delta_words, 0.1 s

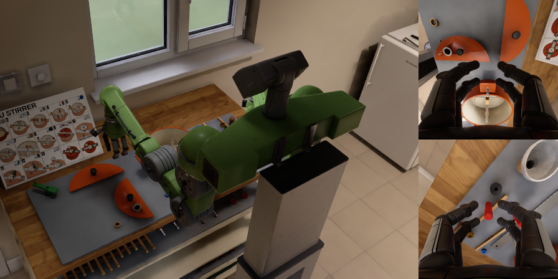R 275 1265 1570, 0 100 0, -18 0 -98, 34, tips 18 -25 147, 18 25 147, -18 25 146, -18 -25 146. L -278 1166 1254, -1 100 0, -57 0 82, 31, tips 18 23 146, 18 -23 147, -18 -23 147, -18 23 147. Base. Camera 1367, 4 65 76, 100 -7 0

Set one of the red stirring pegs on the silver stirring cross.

R right 1 down 19 close 1t500500500i500500500m500500500r500500500 L right 0 open 1i500500499m500500500r500500500 B500500500
